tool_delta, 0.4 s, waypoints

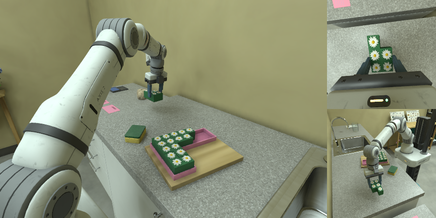R -50 298 900, -10 98 14, 80 0 60, 60. Camera 401, 0 40 92, 100 1 0

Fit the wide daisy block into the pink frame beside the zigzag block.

R397492459509500452497
